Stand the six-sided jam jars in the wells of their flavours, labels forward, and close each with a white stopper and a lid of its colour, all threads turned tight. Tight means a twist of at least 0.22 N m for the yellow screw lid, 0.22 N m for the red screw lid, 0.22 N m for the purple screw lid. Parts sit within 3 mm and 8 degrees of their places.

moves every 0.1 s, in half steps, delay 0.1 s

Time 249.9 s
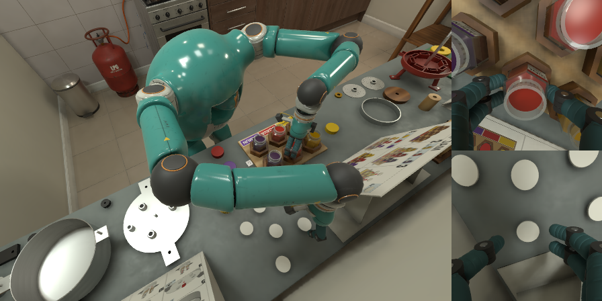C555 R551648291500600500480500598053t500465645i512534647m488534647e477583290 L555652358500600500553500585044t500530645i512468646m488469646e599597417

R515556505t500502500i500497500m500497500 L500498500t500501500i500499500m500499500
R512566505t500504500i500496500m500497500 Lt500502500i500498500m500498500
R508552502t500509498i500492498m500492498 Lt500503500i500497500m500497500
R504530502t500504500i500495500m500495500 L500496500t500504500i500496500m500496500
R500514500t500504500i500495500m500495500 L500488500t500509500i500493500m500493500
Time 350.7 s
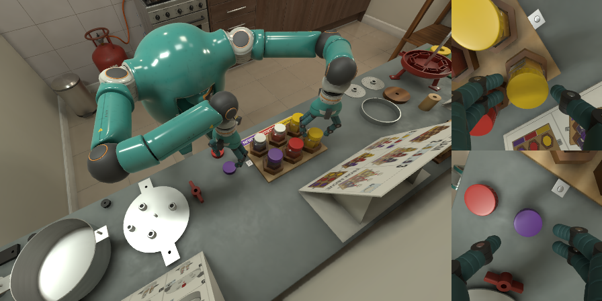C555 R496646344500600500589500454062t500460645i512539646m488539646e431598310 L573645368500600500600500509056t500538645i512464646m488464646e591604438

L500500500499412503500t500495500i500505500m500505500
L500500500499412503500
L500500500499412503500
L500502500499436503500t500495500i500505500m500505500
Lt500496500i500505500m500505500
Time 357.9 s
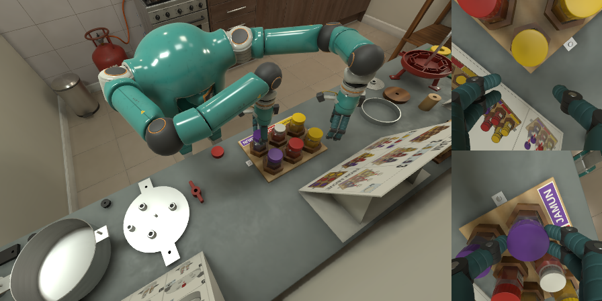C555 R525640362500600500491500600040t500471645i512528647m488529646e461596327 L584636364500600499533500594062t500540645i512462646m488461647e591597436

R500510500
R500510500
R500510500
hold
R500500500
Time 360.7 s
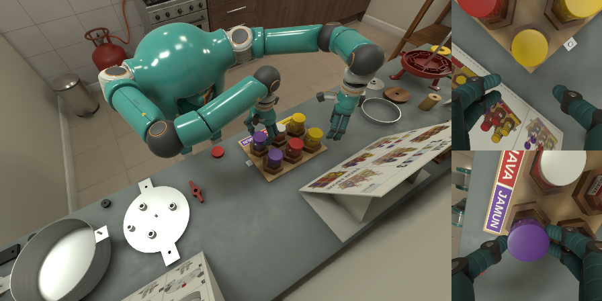C555 R525643363501600500569500428040t500472645i512528646m488529646e461597326 L584636364500600499533500594062t500540645i512462646m488461647e591597436

R498504501500588500500
R498504501500590500500
R498502501501590502500
R498502501501588502500
R498502501500588500500
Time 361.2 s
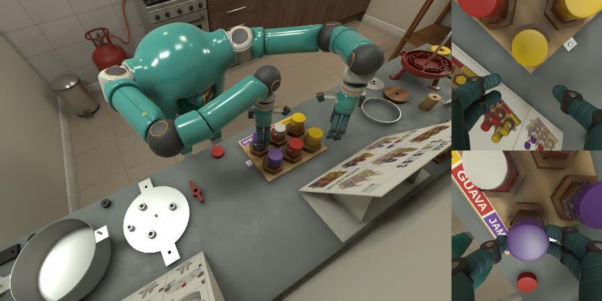C555 R525643363500600500492500400040t500472645i512528646m488529646e461597327 L584636364500600499533500594062t500540645i512462646m488461647e591597436

R500502500500588500500t500521493i500482495m500482495
R500502500500564500500t500510497i500492498m500492498
R498502501500532500500t500499500i500501500m500501500
R498502501500512500500t500498500i500502500m500502500
R500502500501506502500t500498500i500503500m500503500
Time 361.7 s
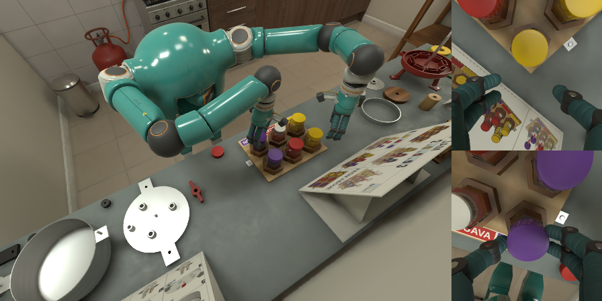C555 R525643363500600499440500420043t500470645i512529646m488530646e461597327 L584636364500600499533500594062t500540645i512462646m488461647e591597436

R500502500501478502500t500497500i500504500m500504500
R498502501500440500500t500494500i500506500m500505500
R498500501501416497500t500494500
R500496500502412499500
R499496498500412500500t500498500
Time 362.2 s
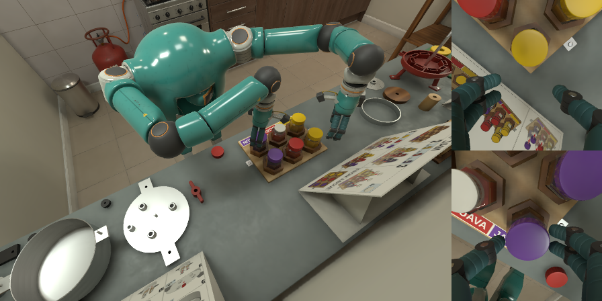C555 R525643363500600500481500402055t500463645i512535646m488535646e461599327 L584636364500600499533500594062t500540645i512462646m488461647e591597436

R497496499500412500500
R497498499500412500500t500500501
R500498500500412500500
R500500500500412500500
R499500498500412500500
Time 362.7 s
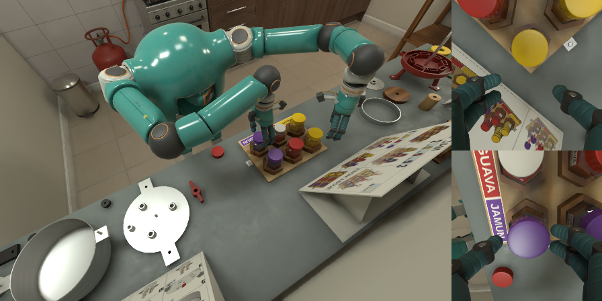C555 R525642363500600500560500420057t500462646i512536646m488536646e461600327 L584636364500600499533500594062t500540645i512462646m488461647e591597436

R499500498502412499500
R499500498502412499500
R499500498500412500500
R502500499500412500500
R502500499500412500500
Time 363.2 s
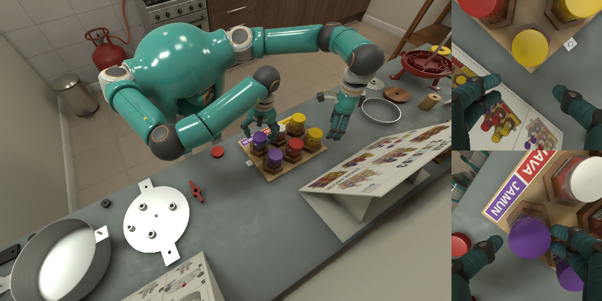C555 R524642363500600500599500490057t500462646i512536646m488536646e461601327 L584636364500600499533500594062t500540645i512462646m488461647e591597436

R500500500500412500500
R500500500500412500500
R502500499500412500500
R502500499502412499500
R502500499502412499500t500502500i500499501m500499501
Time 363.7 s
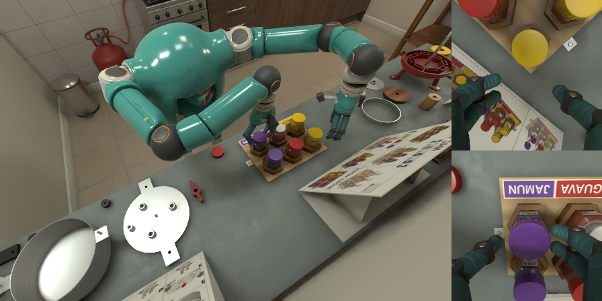C555 R525642362500600500569500573057t500462646i512536646m488536646e462602327 L584636364500600499533500594062t500540645i512462646m488461647e591597436

R502500499500412500500t500505500i500495501m500495501
R500500500500412500500m500495500
R500502500500424500500t500505500i500495500m500495500
R500504500500460500500t500505500i500495500m500494500
R500504500500492500500t500506500i500494500m500499500
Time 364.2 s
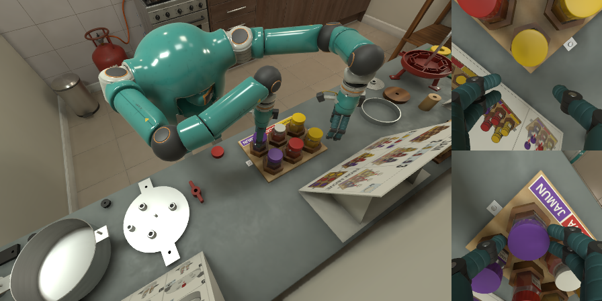C555 R525643362500600500508500600046t500468646i512531647m488531647e462602327 L584636364500600499533500594062t500540645i512462646m488461647e591597436

R499502498500504500500t500506500
R499502498500518500500t500507499i500495499m500494499
R500502500500550500500t500515495i500488496m500485496
R500502500498578501500t500523491i500481494m500478494
R500502500498588501500t500524490i500480494m500478494
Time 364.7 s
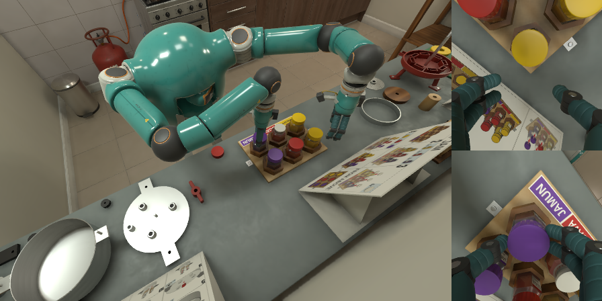C555 R525643362500600500533500594041t500471646i512529647m488530647e462603327 L584636364500600499533500594062t500540645i512462646m488461647e591597436

R499502498500590500500t500525491m500478494
R497500499500590500500
R497502499498590501500i500480494
R499502498498590501500
R499502498498590501500
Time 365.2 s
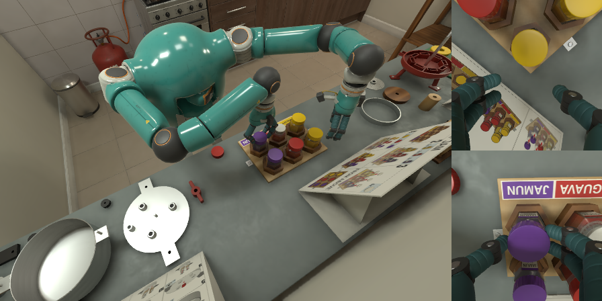C555 R525643363500600500595500530040t500472645i512529646m488530646e462604327 L584636364500600499533500594062t500540645i512462646m488461647e591597436

R497504499498590501500
R497504499500590500500
R497502499501590502500
R499502498499592503500
R499504498499592503500
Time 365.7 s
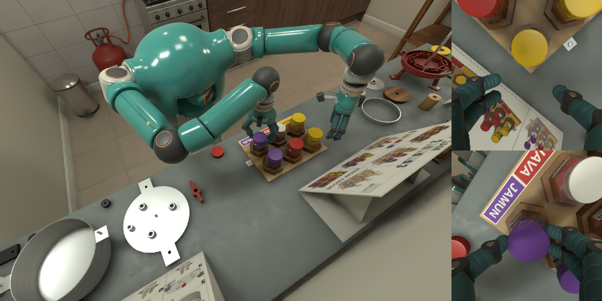C555 R525643363500600500585499448040t500472645i512529646m488530646e462606327 L584636364500600499533500594062t500540645i512462646m488461647e591597436

R498504501501588502500
R498504501501570502500
R498504501499548503500
R497502499498536501500
R496502500500532500500
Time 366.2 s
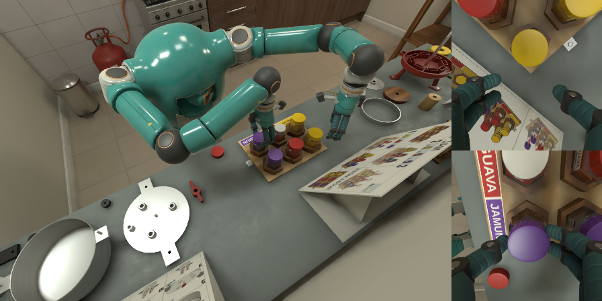C555 R525643363500600500545500410040t500472645i512529646m488530646e463607328 L584636364500600499533500594062t500540645i512462646m488461647e591597436

R497504499501532502500
R497504499501530502500
R497502499501524502500
R497502499500518500500
R500500500500498500500
